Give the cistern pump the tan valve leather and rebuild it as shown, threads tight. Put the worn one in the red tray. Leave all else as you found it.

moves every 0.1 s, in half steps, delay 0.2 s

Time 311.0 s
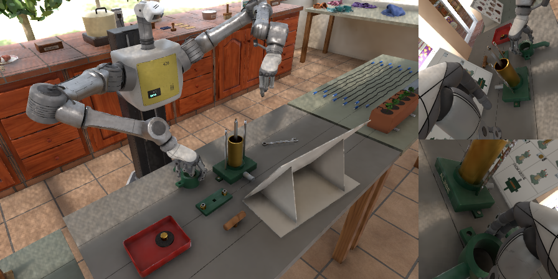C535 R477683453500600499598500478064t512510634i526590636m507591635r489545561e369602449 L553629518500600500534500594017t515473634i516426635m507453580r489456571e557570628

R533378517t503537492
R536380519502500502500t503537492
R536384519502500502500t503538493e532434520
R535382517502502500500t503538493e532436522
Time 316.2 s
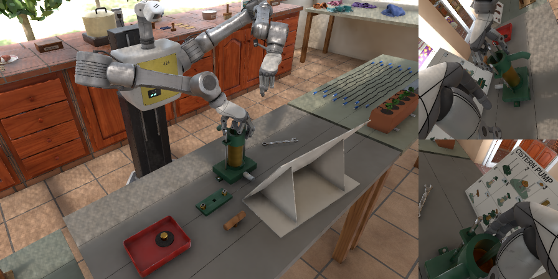C535 R521650472502600510597501476064t512510634i526589636m507590635r489546560e409579457 L553629518500600500534501594017t515473634i516426635m507453580r489456571e557570628

Rt502538492
Rt502538492
R498500502500500500500t501520498i499491499m500490498
Rt500499500i500499500m500499500
Ri500501500m500501500
Ri500501500
R496486500t500501500i500501500m500501500
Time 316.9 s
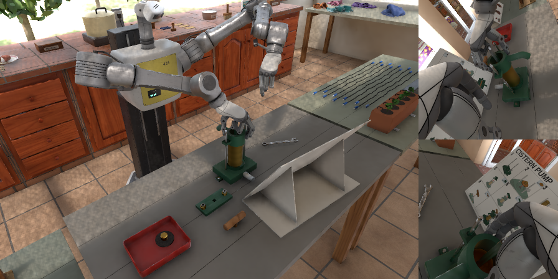C535 R521650472502600510597500476067t512508634i526590636m507591635r489546560e409580457 L553629518500600499534501594017t515473634i516426635m507453580r489456571e557570628

R496464500t500501500i500501500m500501500
R496440500t499496500i500505500m500505500r500500501e495470512
R496426500t499493499i500509500m500508500r500498505e495464516
R498424500t499492500i500510500m500510500r500499506e495468516
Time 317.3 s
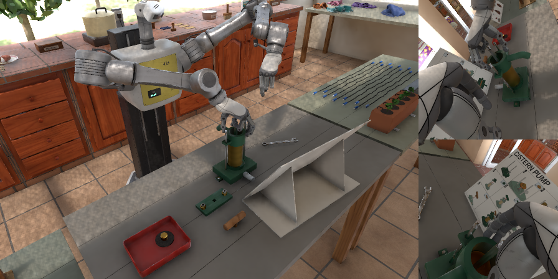C535 R521646472502599510597501476069t511507634i526591636m507593635r489546560e409578458 L553629518500600500534501594017t515473634i516426635m507453580r489456571e557570628

R498434500t499494500i500509500m500509500r500499506e499476512
R498454500t500497500i499504500m500505500r500499506
R496476498m500501500 L498498500
Rt500501500m500499500r500499503
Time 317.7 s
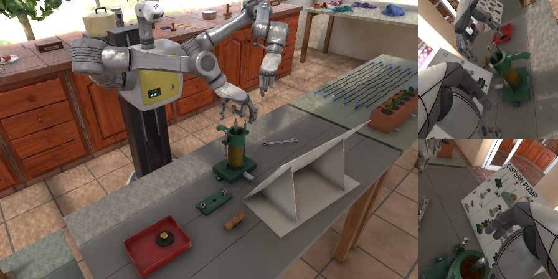C535 R521631472502599510597500476089t510498634i526603636m507604635r489545567e407571461 L553629518500600499534501594017t515473634i516426635m507453580r489456571e557570628

R498498500
Rm500499500r500500501
hold
R496498498500502500500t500502500i500499500m500498500
R486502479498510500500t501505500i500496500m500495500
